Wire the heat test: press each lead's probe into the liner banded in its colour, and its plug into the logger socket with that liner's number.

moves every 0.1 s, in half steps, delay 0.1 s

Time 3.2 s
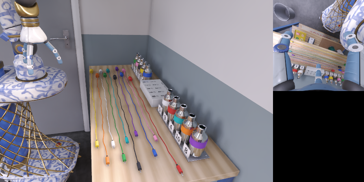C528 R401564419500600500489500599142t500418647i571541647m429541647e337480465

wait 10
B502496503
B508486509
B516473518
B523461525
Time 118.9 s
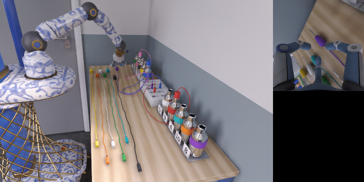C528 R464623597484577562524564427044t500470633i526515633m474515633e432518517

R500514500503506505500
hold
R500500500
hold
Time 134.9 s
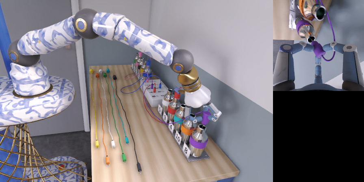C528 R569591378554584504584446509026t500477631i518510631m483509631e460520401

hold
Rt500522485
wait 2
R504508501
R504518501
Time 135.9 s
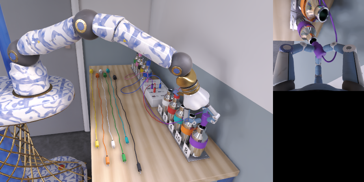C528 R568594378554584504584446509026t500479630i518511631m482509631e460520401

R504536501
R504536501
R506540502
R506536502
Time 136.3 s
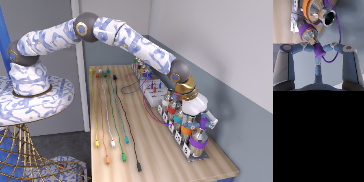C528 R568600378554584504584446509026t500479630i518511631m482509631e461522400

R506528502
R506528502
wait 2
R506516502t500520488i473483476
R506506502t500515491i478486483m522487483
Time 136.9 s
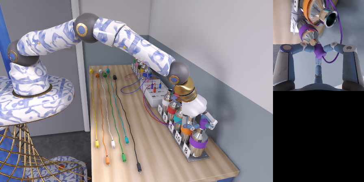C528 R568600378555584504583445509026t500479629i518512630m482510630e461523400

R506504502t500506498i491494496m509495496
R506504502t500500499i499500500m501500500
Rt500500499i500501500m500501500
Rt500499499i500501500m500502500
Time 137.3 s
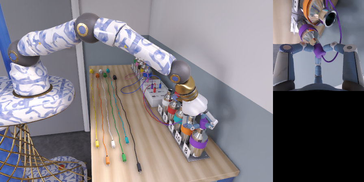C528 R568600378554584504584446509027t500478631i519511631m482509631e461523400

Rt500498500i501502500m499502500
Rt500494501i504503500m495504500
Rt500493502i506503500m494504500
Rt500493503i505502501m495503501
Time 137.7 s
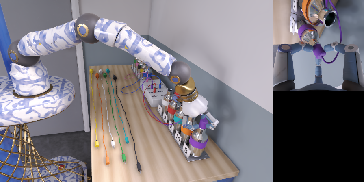C528 R569600378554584504583446509032t500476629i520513631m480512631e461523400

Rt500494504
Rt500499502i501500501
Rt500502501
R498496499
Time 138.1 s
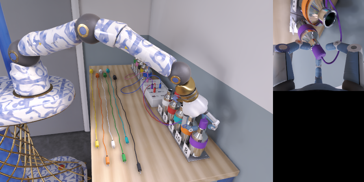C528 R569601378554584504583446509044t500468633i525515632m475514632e461523400

R490480499
R482462497t500504499i498498500m502499500
R470450496t500506499i496497500m504498500
R458450495497496503500
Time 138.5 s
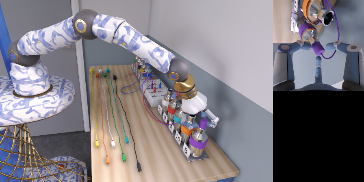C528 R567596378555584504583445509041t500471633i525515632m475514632e459519400

R450470495490486514500t500504500i496498500m504498500
R446496492482476522500t500498500i499500500m500499500
R442518491476470527500t500504497i492495495m508495495e499488520
R436528491473468530500t500500501i498499500m501499500
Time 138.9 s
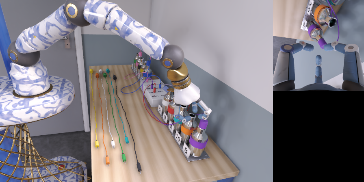C528 R556590377547588503586454521032t500477632i521512632m479512632e454509401

R432532492473468532500t500504498i493496497m507496497
R430532490473468532500t500512494i485492490m515492490
R430532490473466532500t500502500i498499500m502499500
R432532490473466530500t500497503i506503504m494503504
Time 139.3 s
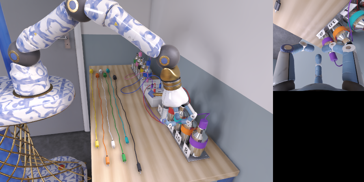C528 R541597374527596493585480549017t500481630i513508629m487508629e454506406

R432532492471468530500
R430534490471468532500m493504504
R430534491473468532500
R434536491473468532500
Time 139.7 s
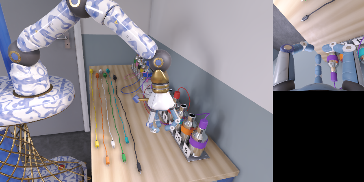C528 R525604372509597478571509570026t500478633i518510632m482510632e453504412

R442542491471466532500
R453550491471466530500
R465558491471468530500
R478564490473470530500
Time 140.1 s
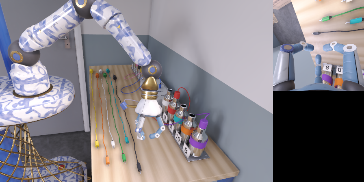C528 R512613369496591459546538580028t500478633i519511632m481511632e456506420

R490562491476472527500
R496554493480476521500
R497538495486484513500
R499524498492490508500
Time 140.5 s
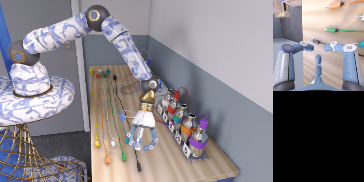C528 R509626367489581442520559578028t500478633i519511632m481511632e463519428

R501512498
hold
R500500500498500499500
hold
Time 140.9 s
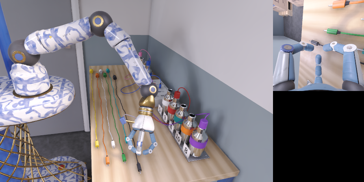C528 R509629366488578439514563577028t500478633i519511632m481511632e464523430

hold
R498504491500494500500
R498508483500488500500
R497512481500488500500
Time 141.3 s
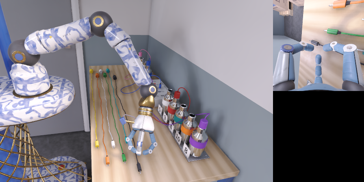C528 R509629366490578438513563577028t500478633i519511632m481511632e464523430

R496514482502490501500
R498516483500492500500
R498518485
R499518487
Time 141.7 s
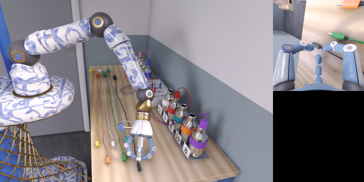C528 R508633361494578437506563577028t500478633i519511632m481511632e465524429

R499516489t500504500i498499500m502499500
R500510494t500506500i496498500m504498500
hold
R501506498t500505499i496498500m504499500
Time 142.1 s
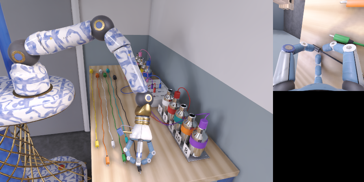C528 R508635359495578437506563577024t500481633i518509632m482509632e466526428

Ri496499500m504499500
R498506499t500504500i496499501m504499501
Ri496499501m504499501
Rt500504500i496499500m504499500
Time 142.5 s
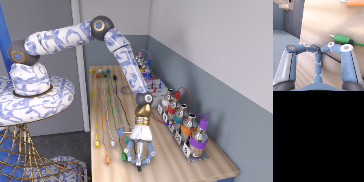C528 R508636359495578437506563577014t500486632i514506632m486506632e466527428

Rt500499500i495499500m503500500
Ri495498500m501501500
Rt500500499i499500499m502500499
Rt500503498i497499497m505499497
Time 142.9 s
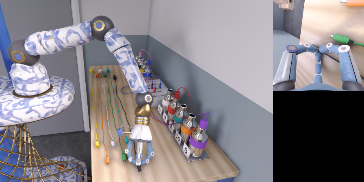C528 R508636359495578437506563577010t500486632i510505633m487505633e466527428

Rt500504498i496499496m506499496
R501502498
R500492500t500503499
R499480502m504499498
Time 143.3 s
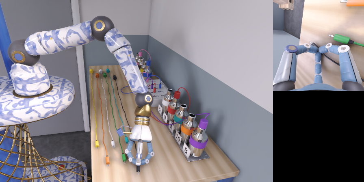C528 R508636359495578437506563577007t500488631i509505632m489505631e466527428

R498462506t500502500i495498497m505498498
R496450514m504498498
R498440531504502499500
R501438552509502498500t500502500m505498498
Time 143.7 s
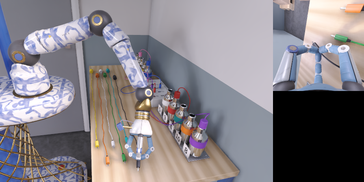C528 R508629361495578437506563577005t500490631i509504632m490505631e464521429

R505446582516502496500
R509458606524504496500t500502500i494498497m506498497
R512464617526506495500t500502499i493497496m507497496
R511466619529506493500t500503499
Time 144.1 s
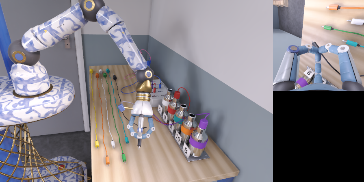C528 R509617378497584447509553584003t500492631i509504632m491504632e456508431

R511466621529506493500i492497495m508497495
R511466621528504495500
R513466622528504495500m508497495
R513468620529506493500t500503498e480480511
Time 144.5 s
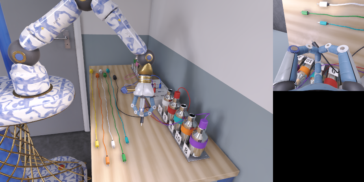C528 R511610405500594465515535592002t500492631i508503632m491504632e450499432

R513472620529506493500
R517474623531504494500
R519478623531504494500
R519480623529504493500
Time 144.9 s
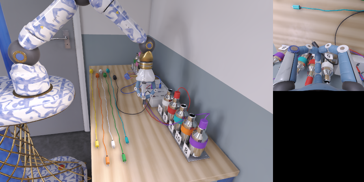C528 R515603432504599485519514597002t500492630i509503632m491504632e446496435

R519480623529504493500
R521482622529506493500
R523486622531506494500
R524490625531504492500
